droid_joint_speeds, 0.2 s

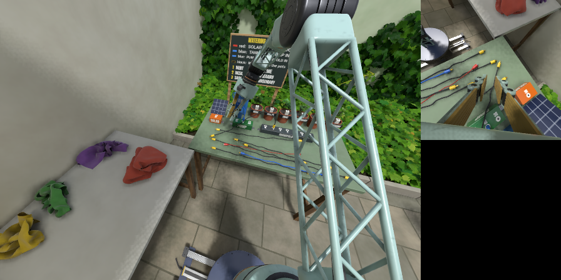R joints -15 53 74 23 67 41, 855 348 184, -27 30 -91, 62 78 7, 26. Torso joints 152. Base. Camera 56 235 782, 65 22 -73, 31 -95 0

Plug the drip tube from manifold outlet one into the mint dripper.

[-0.11, 0.27, -0.27, 0.24, 0.19, 0.60, 0.85, 0.000, 0.000, 0.000, 0.00]
